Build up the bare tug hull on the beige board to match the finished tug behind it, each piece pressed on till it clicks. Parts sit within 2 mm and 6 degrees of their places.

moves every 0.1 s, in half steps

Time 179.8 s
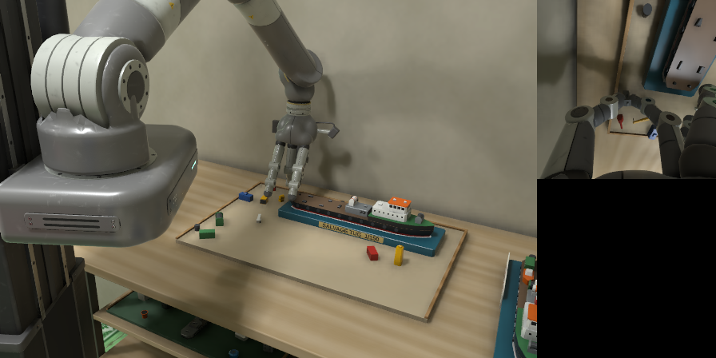C523 R517628557498600493465493407003t500487675i530617663m500513677r470614666e472496502

R514446486500488500500t500519491i500492506r500495503
R535430463500472500500i500492505r500494504
R555428443500458500500i500492505r500493504
R568440428497444501500i500492505r500493504
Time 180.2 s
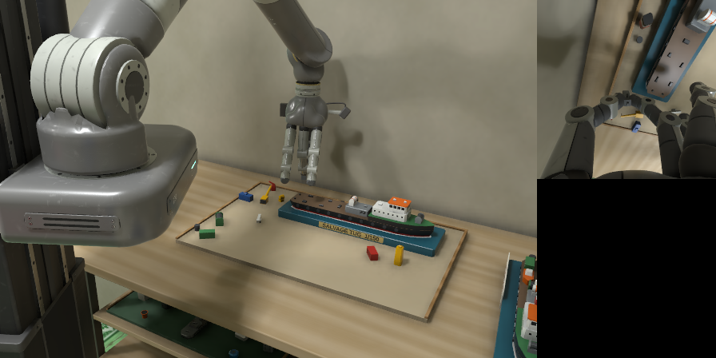C523 R524614550500600494484494402003t500487675i530607670m500513678r470607671e474485495

R575456420497438501500i500492504e551458442
R581468419499436502500r500495502
R583474416499436502500
R581480415500436500500i500495502r500495502
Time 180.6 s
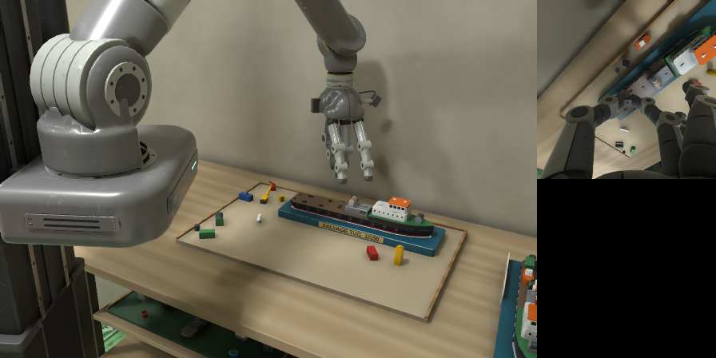C523 R542606532503600494533493406003t500487675i530599674m500513678r470600674e485476482

R580486416500436500500r500495502
R579488418498436499500
R573492424497440501500
R562494436499450502500
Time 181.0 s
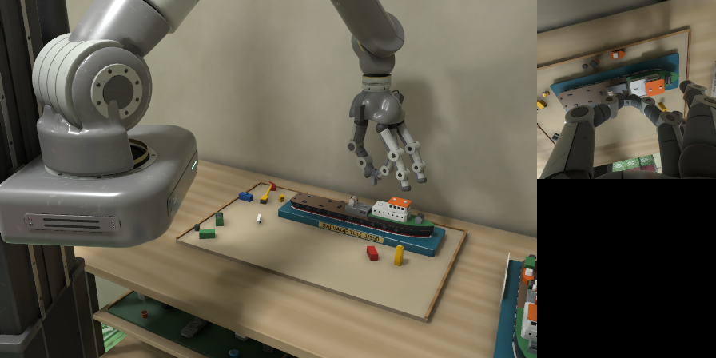C523 R559604514505600495573493432003t500487675i530595676m500513678r470595676e496473469

R548498450500462500500
R532502466501474498500
R517508482500486500500
R507512493
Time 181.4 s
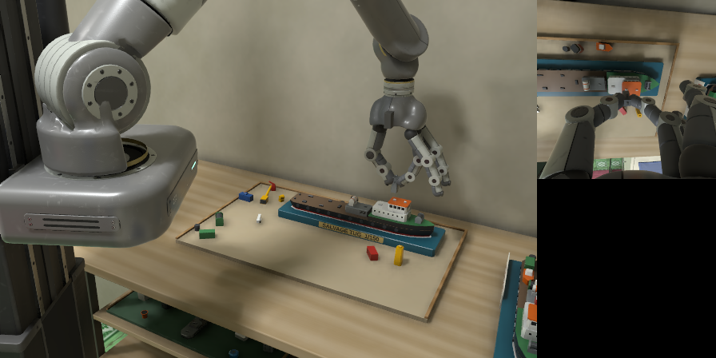C523 R567604506506600497586493450003t500487675i530595676m500513678r470595676e501473463

R504512498
R501508498
R498502499501500498500
hold
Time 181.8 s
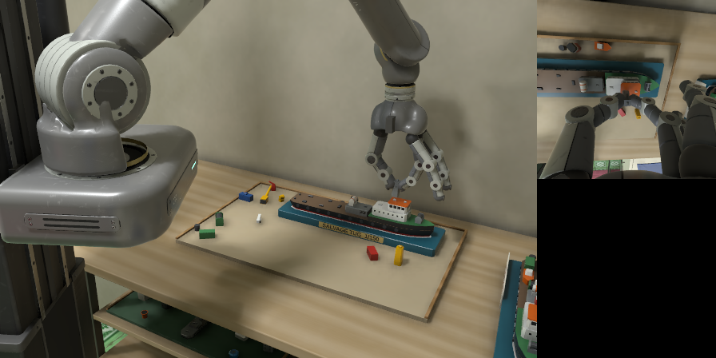C523 R568606506506600497586493450003t500487675i530595676m500513678r470595676e502474463

R500500500
hold
hold
R498504499503496499500
R499510497504494498500
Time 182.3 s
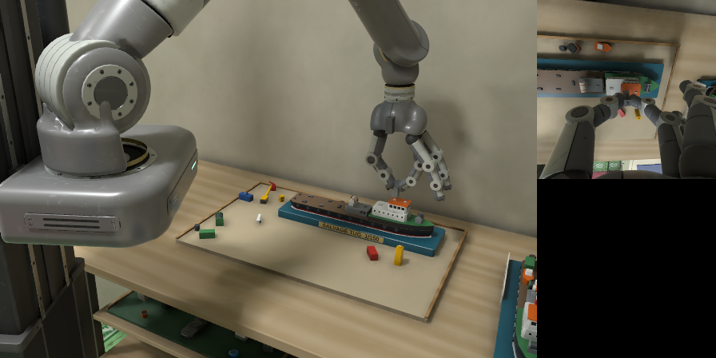C523 R568607506507600498587493451003t500487675i530595676m500513678r470595676e502474463

R499512497503496499500
R499510502
R499508502
hold
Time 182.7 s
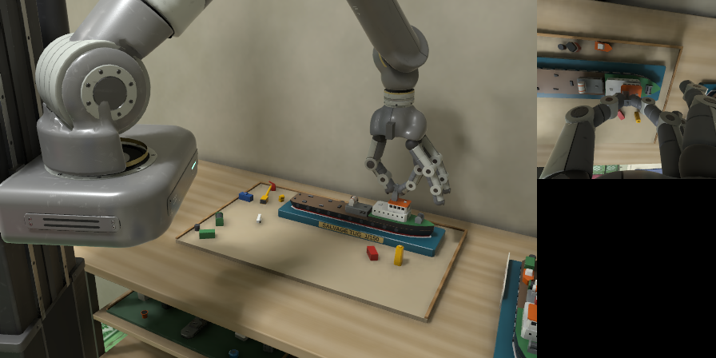C523 R568609506507600499588493453003t500487675i530595676m500513677r470595676e503475462

R498504499
hold
hold
R498508499
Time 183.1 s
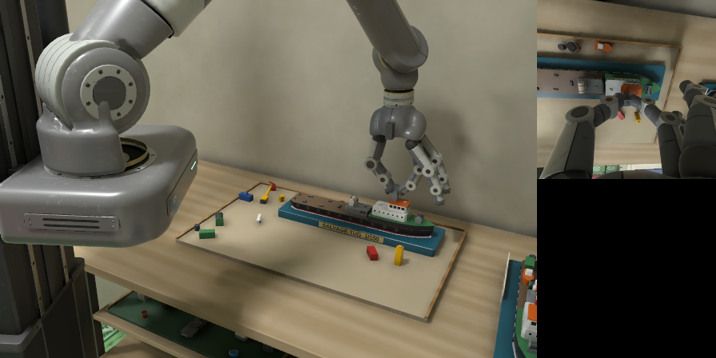C523 R568609506507600499588493452003t500487675i530595676m500513677r470595676e503474462

R500512500
R498516499
R498520499
hold
R499518497
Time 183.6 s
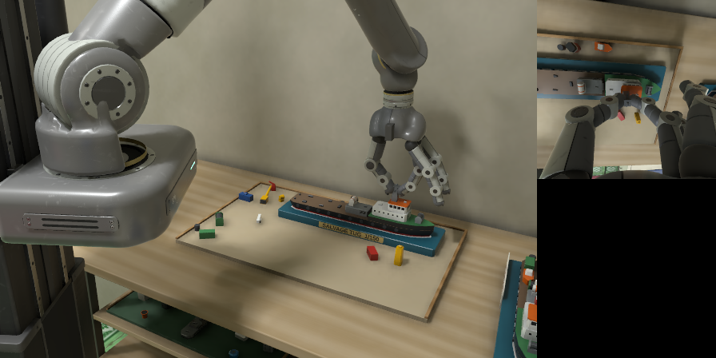C523 R568609506508600499588493452003t500487675i530595676m500513677r470595676e503475463

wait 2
R499508497t500510496m500484493
R499500497t500500499m500499500
R499498497t500499500m500501500
Rt500498500m500502500
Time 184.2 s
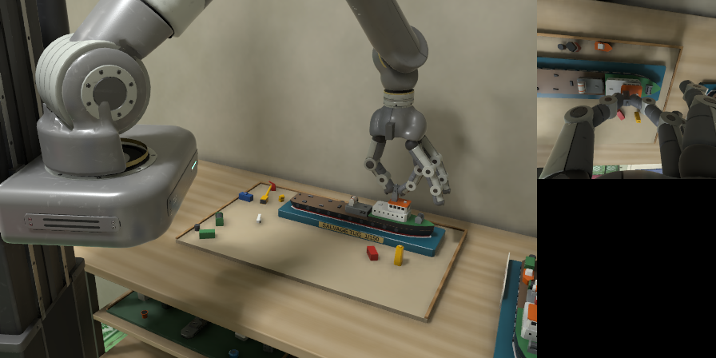C523 R568609506507600499588493453006t500485675i530595676m500514678r470595676e503474462

R500498500t500497500m500503500
R500494500t500493500i500508496m500507500r500508496
R500480500t500492500i500516491m500507500r500516491
R499466494i500517491m500505500r500517491
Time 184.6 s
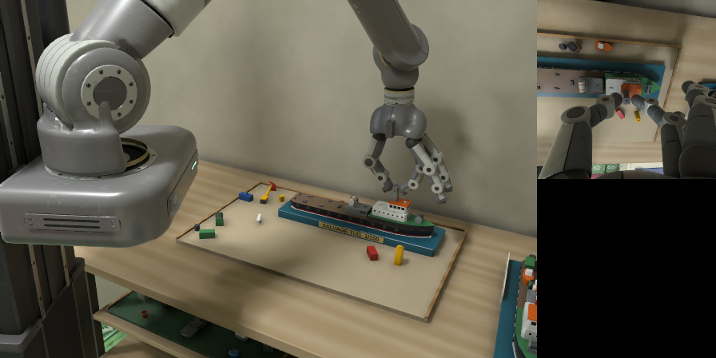C523 R568607506507600499588493453017t500479675i530601673m500520678r470601673e502474462

R498458467t500497500i500516490r500516490
R495460436499498502500i500514490r500513491
R491486410498496503500i500511491r500512491
R490520400496494502500i500508493
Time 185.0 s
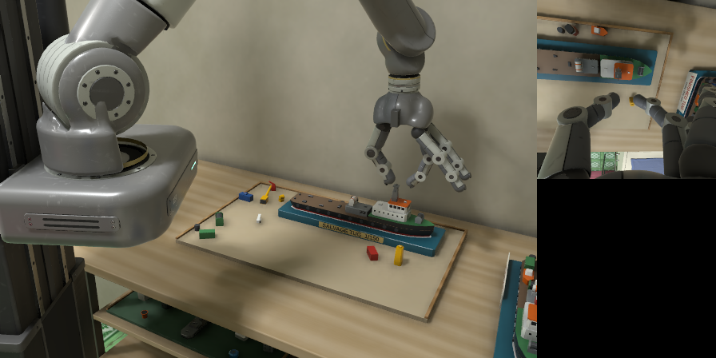C523 R566600493507600498589493454022t500476675i530620661m500522678r470620661e499466454

R493548411r500505496
R494562431499496502500
R495564453499498502500i500501499
R496558473
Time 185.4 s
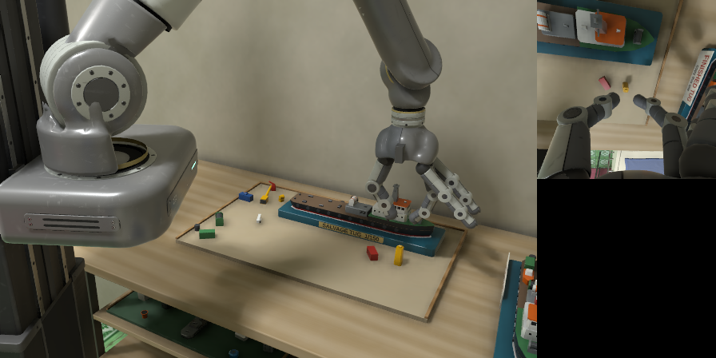C523 R565611478506600498590494457022t500476675i530624657m500522678r470624657e504468450

R496546488
R499532494
R501522496
R501514498
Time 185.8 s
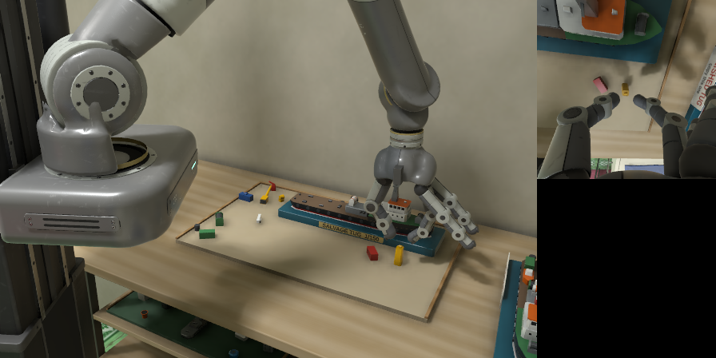C523 R565620475506600497590494457022t500476675i530624657m500522678r470624657e507472451

R500508500
hold
hold
R500512500
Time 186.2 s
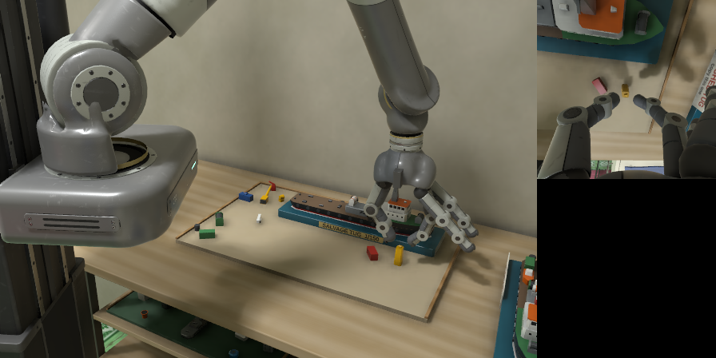C523 R565622475506600497590494457022t500476675i530624657m500522678r470624657e508473451

R502526501
R502532501498502499500
R500530500
R499520502500500500500
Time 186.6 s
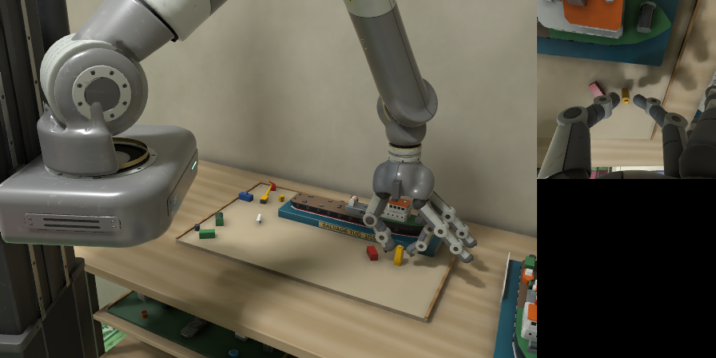C523 R565628475506600496589493456022t500476675i530624657m500522678r470624657e510477454

R500510500
hold
hold
hold
Rt500504500m500496500
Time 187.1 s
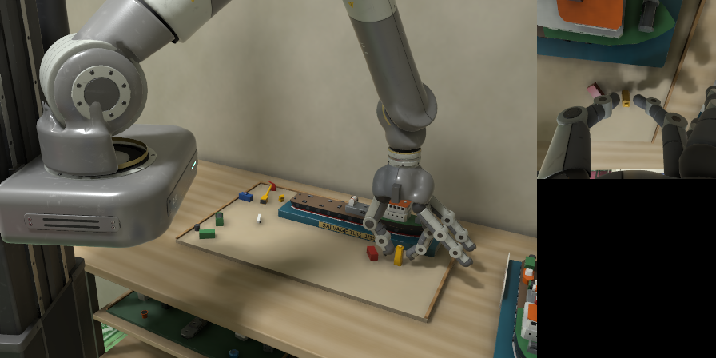C523 R565629475506600497590493456022t500476675i530624657m500522678r470624657e511478454

hold
Rm500496500
Rt500504500m500496500
Rt500504500m500496500
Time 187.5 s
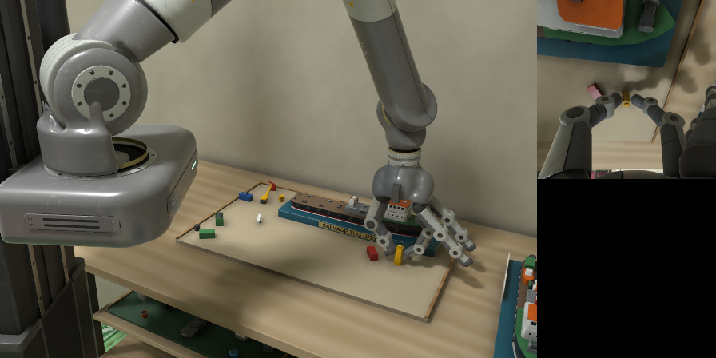C523 R565629475506600497590493456015t500480675i530624657m500518678r470624657e511478454

Rt500504500m500496500
Rt500499500m500499500
Rt500506497i500497503m500488495r500498501
Rt500514494i500495505m500477489r500495504
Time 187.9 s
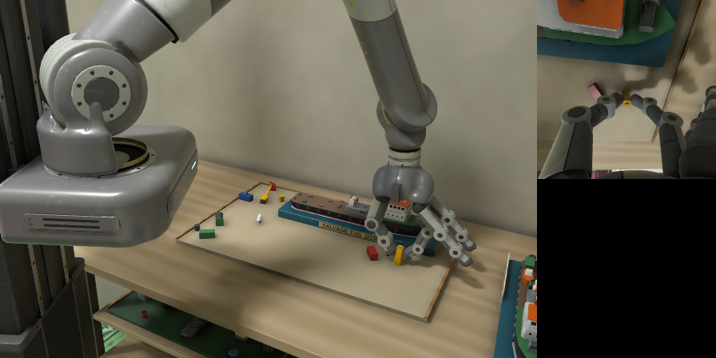C523 R565629475506600497590493456011t500481676i530624657m500515678r470624658e511478454

Rt500520491i500493506m500470484r500492507
R500488500i500492506m500472485r500492506
R500470500i500492506m500472486r500492506
R496446507499486502500i500492506r500492506
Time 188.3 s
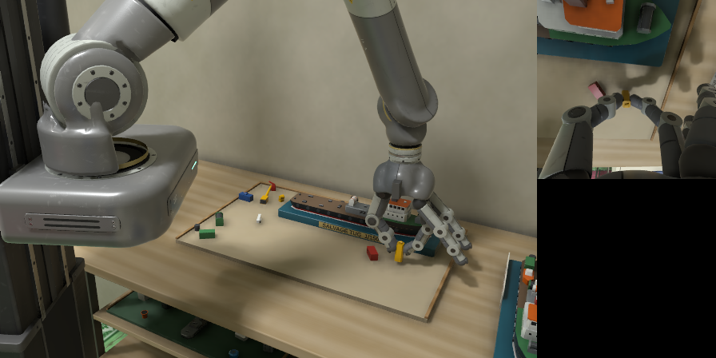C523 R565626475506600497590493456007t500483675i530615664m500514677r470614665e510476453

R488424521499462502500i500492505r500492505
R480422537500438500500i500492505r500492505
R472438549500418500500i500492505r500492505
R470456555499406502500i500492505r500492505
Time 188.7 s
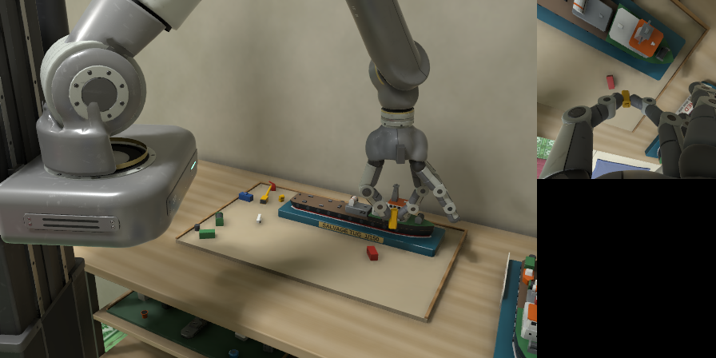C523 R561611483507600499600493499007t500483675i530606671m500514677r470606671e503466448

R471470558499404502500i500492505r500493504
R469480556499404502500e507498476
R467484557499402502500
R469488556501402503500
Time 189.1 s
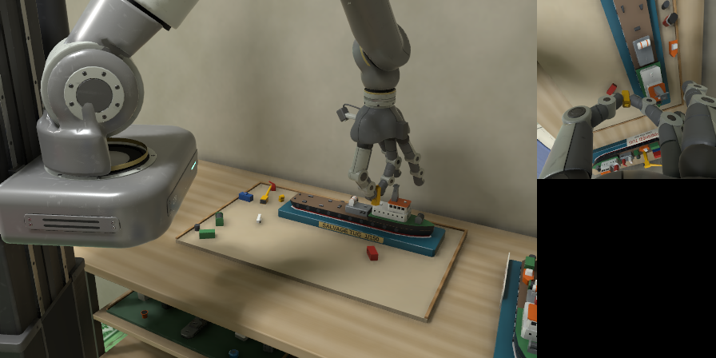C523 R554605496506600503573494568007t500483675i530599675m500514677r470599675e503465443

R468492558501404503500r500498500
R470496559502404501500
R471498558502402501500r500498501
R468502558500402500500r500498501
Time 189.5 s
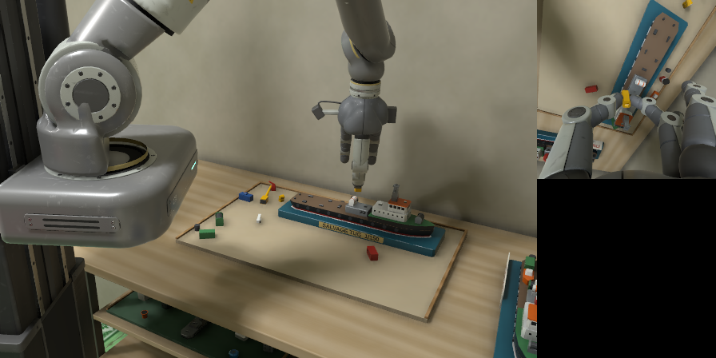C523 R547604509501600506505494600007t500483675i530598675m500514677r470597675e508469442

R468508558500404500500
R468512558502406501500
R471518558502406501500
R474524550500416500500
